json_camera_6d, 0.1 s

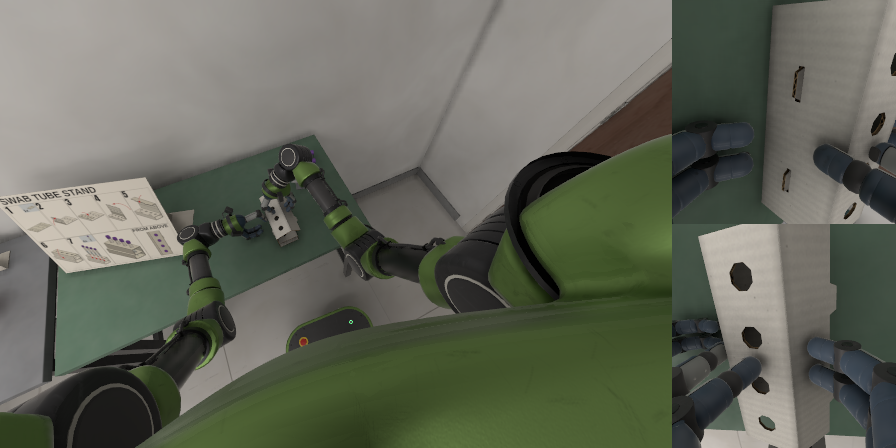R -202 -55 848, -11 50 86, 89 -34 31, 35, tips 0 -26 145, 12 26 147, -12 26 147. L -268 1 889, 70 -4 71, 55 -60 -58, 39, tips 0 28 129, 12 -28 131, -12 -28 131. Base. Camera 832, 0 -45 -89
{"right": {"position": [-0.202, -0.055, 0.848], "rotation": [-0.448, -0.797, 0.405, 0.887, -0.342, 0.309], "gripper": 0.035, "thumb": [0.000, -0.026, 0.145], "index": [0.012, 0.026, 0.147], "middle": [-0.012, 0.026, 0.147]}, "left": {"position": [-0.268, 0.001, 0.889], "rotation": [-0.446, -0.800, 0.402, 0.552, -0.599, -0.580], "gripper": 0.039, "thumb": [0.000, 0.028, 0.129], "index": [0.012, -0.028, 0.131], "middle": [-0.012, -0.028, 0.131]}, "base": [0.000, 0.000, 0.000]}

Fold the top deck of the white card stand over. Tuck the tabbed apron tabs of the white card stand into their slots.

{"right": {"position": [-0.202, -0.050, 0.858], "rotation": [-0.441, -0.801, 0.404, 0.853, -0.235, 0.465], "gripper": 0.033, "thumb": [0.000, -0.025, 0.145], "index": [0.012, 0.024, 0.147], "middle": [-0.012, 0.024, 0.147]}, "left": {"position": [-0.267, 0.002, 0.891], "rotation": [-0.445, -0.799, 0.404, 0.547, -0.600, -0.583], "gripper": 0.042, "thumb": [0.000, 0.029, 0.129], "index": [0.012, -0.029, 0.131], "middle": [-0.012, -0.028, 0.131]}, "base": [0.000, 0.000, 0.000]}
